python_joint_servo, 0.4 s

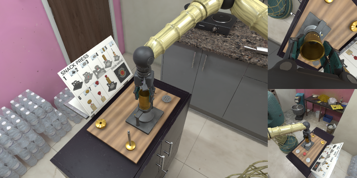R joints 113 47 60 105 102 75 -34, 736 -238 222, 0 0 -100, 100 -6 0, 56. Torso joints 755. Camera 612 356 901, 20 -66 -72, -97 -23 -5
arm.servo_j([1.977, 0.824, 1.051, 1.835, 1.785, 1.305, -0.597])
arm.gripper.move(0.056)
torso.move(0.755)

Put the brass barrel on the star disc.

arm.servo_j([2.021, 0.807, 0.989, 1.840, 1.808, 1.265, 0.243])
arm.gripper.move(0.042)
